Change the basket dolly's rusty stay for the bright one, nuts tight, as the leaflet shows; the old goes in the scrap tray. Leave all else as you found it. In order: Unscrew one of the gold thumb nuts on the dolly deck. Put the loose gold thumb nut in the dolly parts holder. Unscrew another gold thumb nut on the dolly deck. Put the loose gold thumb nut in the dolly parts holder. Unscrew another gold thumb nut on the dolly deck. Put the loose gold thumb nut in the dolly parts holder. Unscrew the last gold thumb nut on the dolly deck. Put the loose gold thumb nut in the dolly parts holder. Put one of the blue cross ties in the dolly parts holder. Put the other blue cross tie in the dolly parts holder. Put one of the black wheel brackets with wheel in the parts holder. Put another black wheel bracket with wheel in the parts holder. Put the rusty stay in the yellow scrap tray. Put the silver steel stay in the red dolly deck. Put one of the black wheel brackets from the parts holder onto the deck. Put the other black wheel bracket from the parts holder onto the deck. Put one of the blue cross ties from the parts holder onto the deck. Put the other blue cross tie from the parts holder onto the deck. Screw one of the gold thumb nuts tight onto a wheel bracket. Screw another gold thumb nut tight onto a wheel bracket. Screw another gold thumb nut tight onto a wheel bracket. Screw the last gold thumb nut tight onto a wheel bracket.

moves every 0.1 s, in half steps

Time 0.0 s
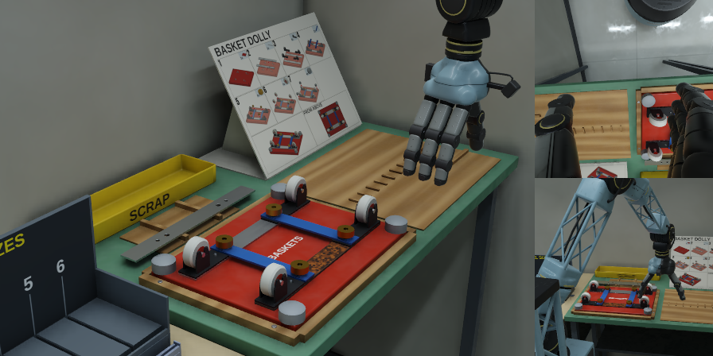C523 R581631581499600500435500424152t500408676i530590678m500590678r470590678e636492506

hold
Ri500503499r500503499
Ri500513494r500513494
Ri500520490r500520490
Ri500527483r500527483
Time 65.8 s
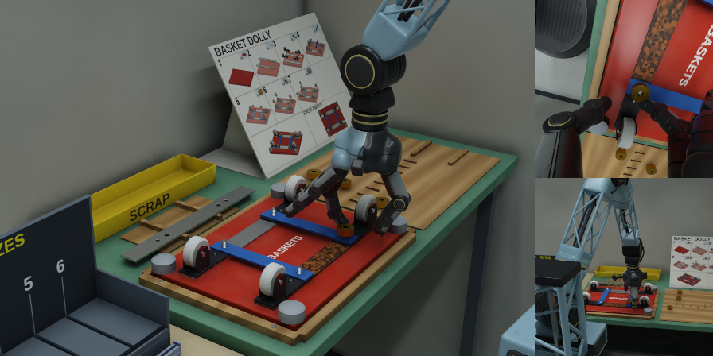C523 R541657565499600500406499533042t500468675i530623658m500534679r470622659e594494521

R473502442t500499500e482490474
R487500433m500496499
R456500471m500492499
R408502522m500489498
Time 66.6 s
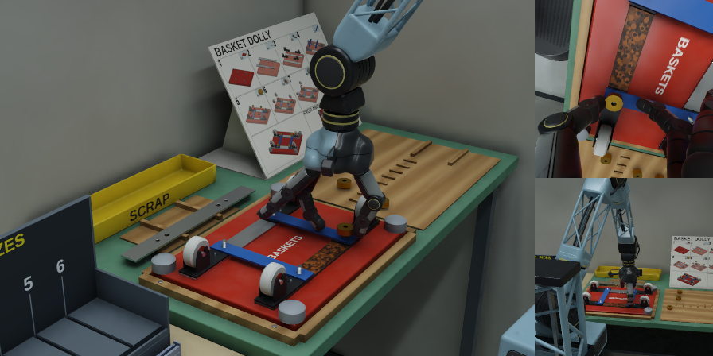C523 R530657566500600499406500534048t500459677i530623658m500531678r470622659e587497522

R514500540t500509499
R540498501t500511498
R544498487t500508499
R519500493t500501500
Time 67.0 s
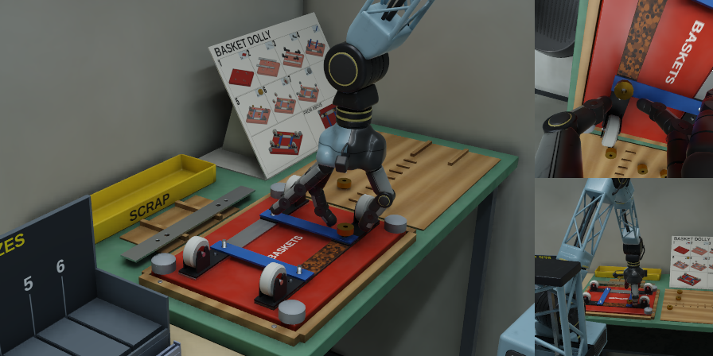C523 R535657568499600500406500533038t500469675i530623658m500531678r470622659e591496523

hold
hold
Rt500498500
hold
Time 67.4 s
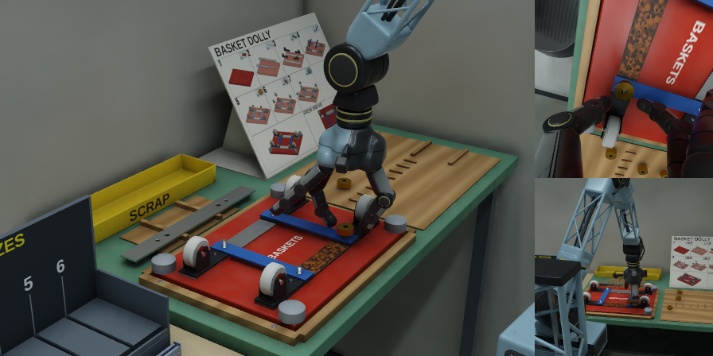C523 R535657568500600500406500533039t500468676i530623658m500531678r470622659e591496523

R517498494
R545498484
R539496473
R494498464
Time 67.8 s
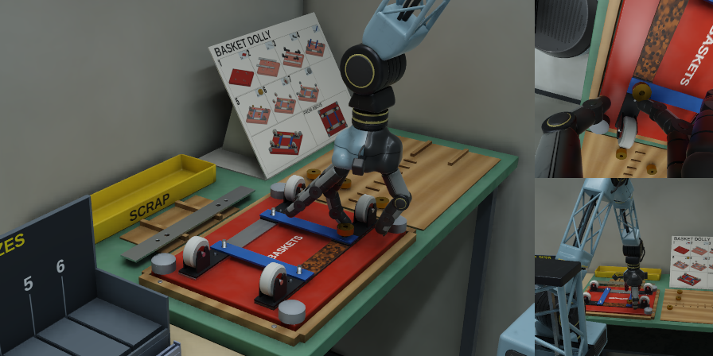C523 R541656565499600500406500533041t500467676i530623658m500532678r470622659e594494521

R468500452
R484500431
R478500449m500493499
R423500500m500488498
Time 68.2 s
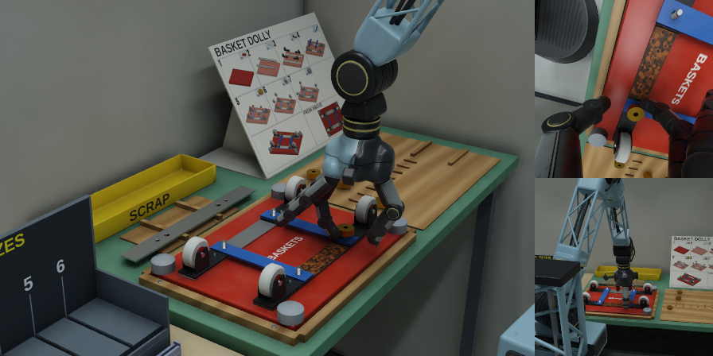C523 R537656555500600500406499533047t500467676i530623658m500537679r470622659e590492516

R412502540m500490498
R472502548m500498500
R522498551m500501501
R512500570t500506500m500502501
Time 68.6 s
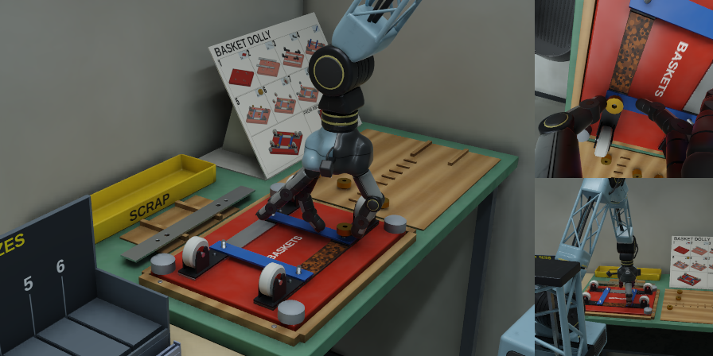C523 R530656564500600499406500534046t500460677i530623658m500530678r470623659e587496521

R521502552t500508499e524508525
R575500501t500511499m500501500
R588498460
R528496452t500501500
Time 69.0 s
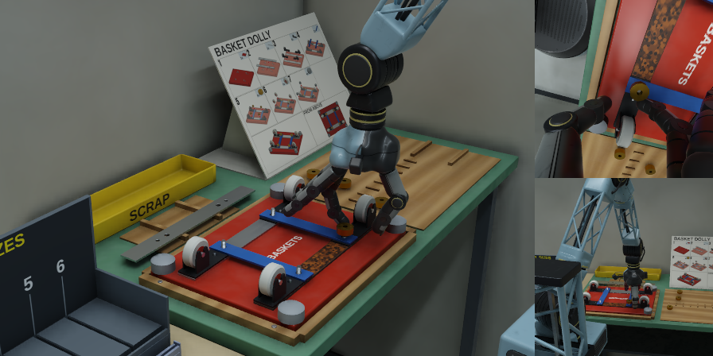C523 R541656565499600500406499533041t500469676i530623658m500533679r470623659e594494521

R476502451t500499500
R485502433t500498500m500497499
R478500449m500494499
R423500498m500488498
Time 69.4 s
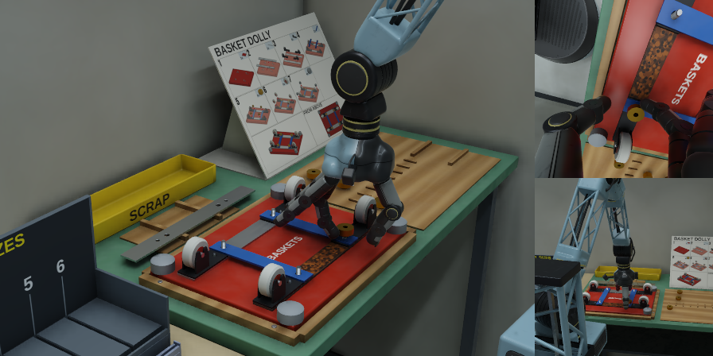C523 R535656555499600500406499533043t500467676i530623658m500534678r470623659e591492516

R412502540m500490498
R474502547m500498500
R522498551m500501500
R513500572t500505499
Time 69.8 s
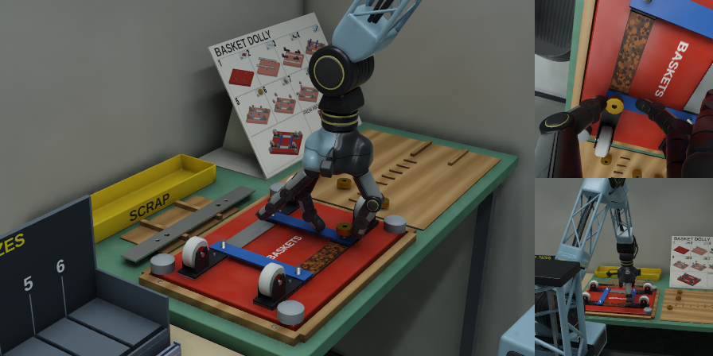C523 R529656562500600500406501534045t500461677i530623658m500529678r470623659e587496521

R521502552t500507498
R575500501t500510498
R588496460
R528496452t500501500
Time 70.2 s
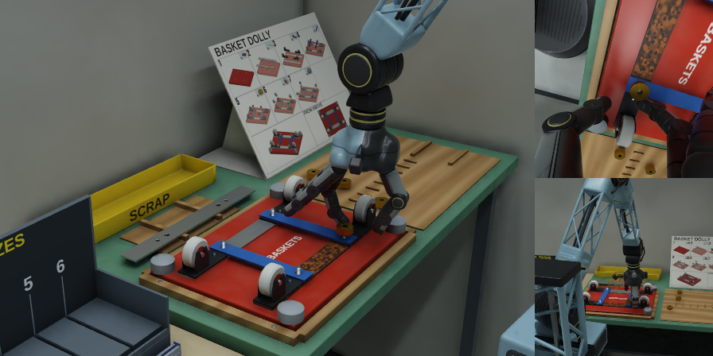C523 R541656565499600500406499533040t500468675i530623658m500532678r470623659e593494521

R476502449
R483502434m500498500
R478500449
R425500497m500488499
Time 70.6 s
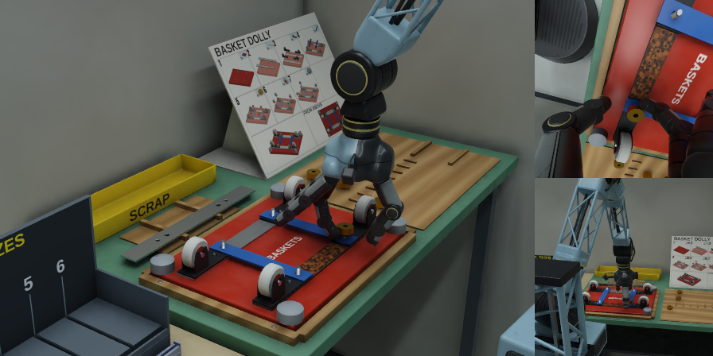C523 R535656555499600500406499533043t500468675i530623658m500534679r470623659e590492516

R413504537m500490498
R472502546m500498499
R522496551m500501500e519510529
R513498572
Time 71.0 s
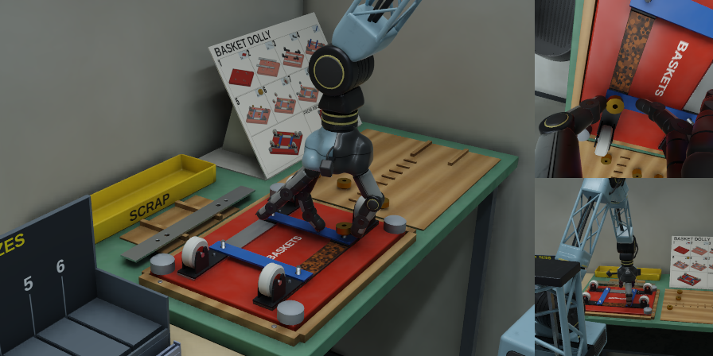C523 R530656564500600500406500533045t500461677i530623658m500530678r470623659e587496521

R506504557t500507499
R531502515t500509499
R548498487t500507499
R532498489t500501500
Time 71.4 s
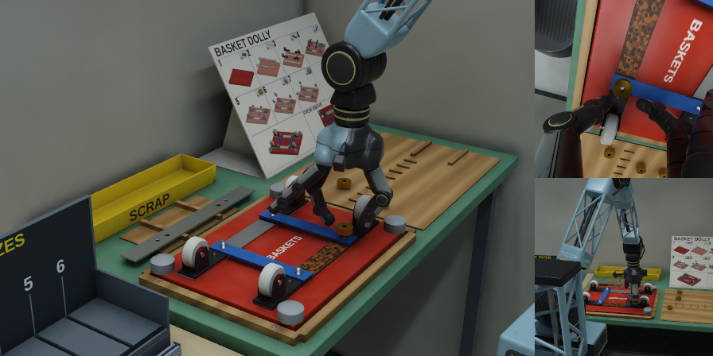C523 R535656568500600500406500533038t500469676i530623658m500530678r470623659e591496524

Rt500499500
R500500500
hold
Rt500499500
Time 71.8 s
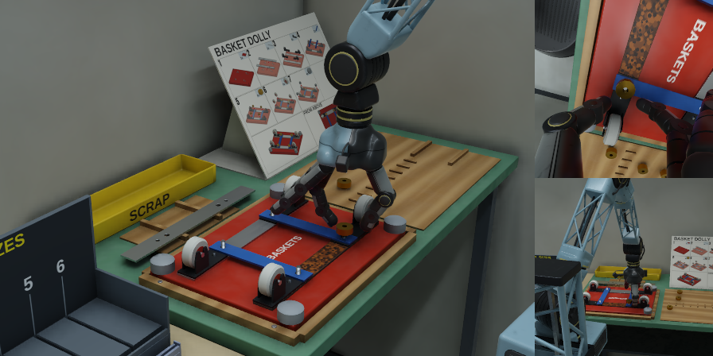C523 R535656568500600500406500533039t500468676i530623658m500530678r470623659e591496523

R500500500500506500500
R497500491500540500500
R493500481503576501500
R489500476503594503500t500503500m500497500r500502498
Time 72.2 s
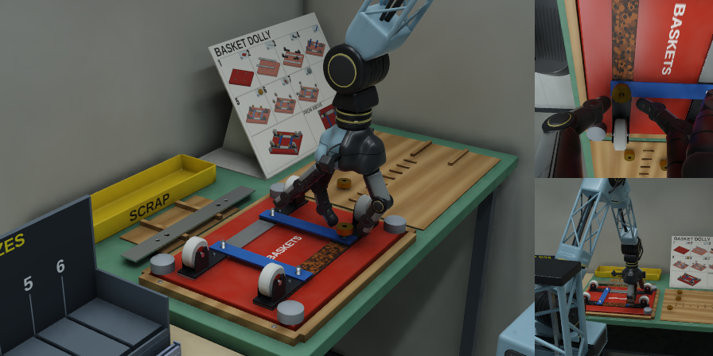C523 R535657566499600500418499557040t500467676i530623658m500530678r470623659e588495520

R491498475503596503500t500505500m500495500
R492498477503592503500
R492498484503562501500t500505500m500495500
Rt500505500m500495500
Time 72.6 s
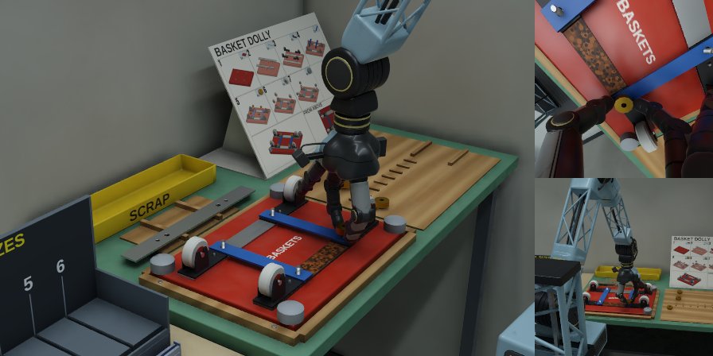C523 R533656562498600503467497594029t500473676i530623658m500525678r470622660e582493512

Rt500504500m500495500
Rt500501500m500499500
Rt500504499i500500499m500493498r500501499
R503500501500496500500t500508497i500496503m500486495r500498502
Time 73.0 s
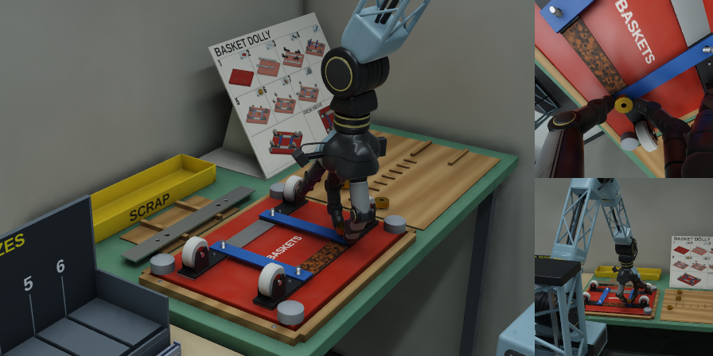C523 R533656562498600503466497594026t500474676i530621660m500523678r470621660e581493511

R503500501500464500500t500511496i500493506m500482493r500494505
R500500500500424500500i500493506r500492506
R500500500500400500500t500512496i500494504m500483494r500492506
R501498502500394500500i500495504r500494504
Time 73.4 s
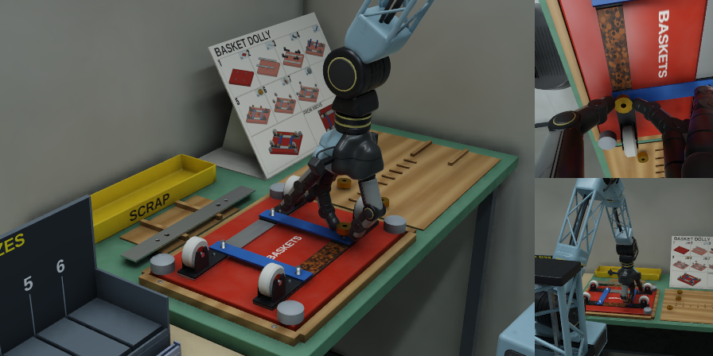C523 R533656562497600502423497564024t500475675i530611668m500522678r470609669e586493515

R503498501500396500500i500495503r500498501
R501498502500396500500i500494504e546510541
R501496502498396501500
R501490502498396501500i500496502r500504497
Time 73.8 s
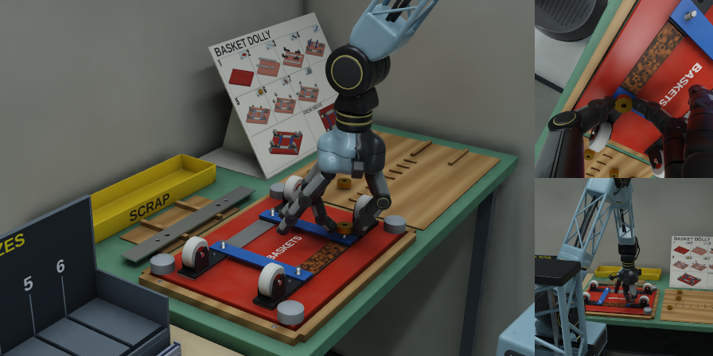C523 R533656562497600500400497494024t500475675i530605672m500523678r470603673e595495523

R501488502498406501500
R500490500500442500500
R500496500500478500500i500496502m500482494r500505497
hold
